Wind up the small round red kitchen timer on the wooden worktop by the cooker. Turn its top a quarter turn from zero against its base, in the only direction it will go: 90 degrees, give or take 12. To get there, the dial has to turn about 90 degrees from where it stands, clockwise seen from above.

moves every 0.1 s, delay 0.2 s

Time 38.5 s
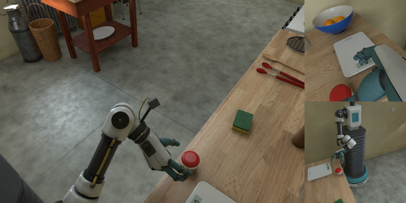C546 R521654336573566520523504403089t515495624i524599625m507599625r490540566l479539559e442656289

R478486493498487498500
R482489496499490498500
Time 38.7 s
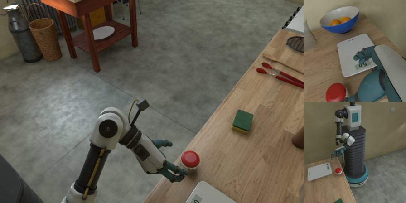C546 R516651334571565528534503406089t515495624i524599625m507599625r490540566l479539560e440658282

R487492498499493498500
R493496500499496499500
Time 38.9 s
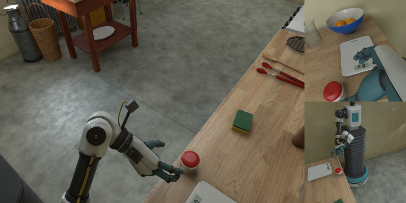C546 R511649333568565534543501410089t515495624i524599625m507599625r490540566l479539560e438659277

hold
hold
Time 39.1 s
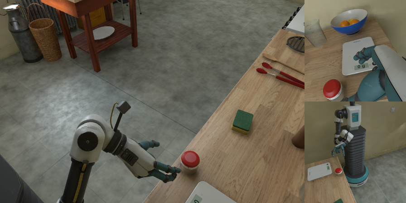C546 R508647332567564537548500412089t515495624i524599625m507599625r490540566l479539560e436660274

hold
hold
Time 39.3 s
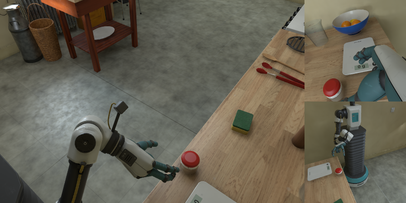C546 R508647332567564538549500413089t515495624i524599625m507599625r490540566l479539560e436660273

hold
hold
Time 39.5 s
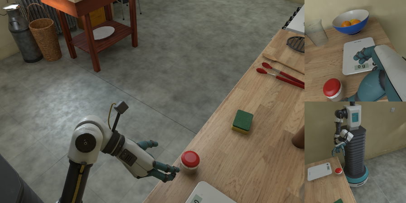C546 R508647332567564538549500413089t515495624i524599625m507599625r490540566l479539560e436660273

hold
hold
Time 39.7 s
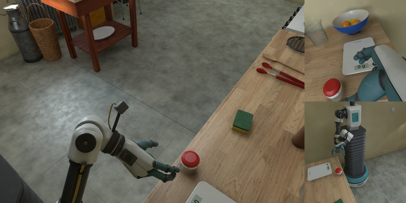C546 R508647332567564538549500413089t515495624i524599625m507599625r490540566l479539560e436660273

hold
hold
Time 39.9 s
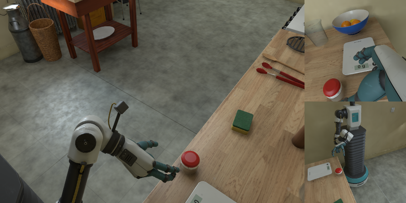C546 R508647332567564538549500413089t515495624i524599625m507599625r490540566l479539560e436660273

hold
hold
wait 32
done
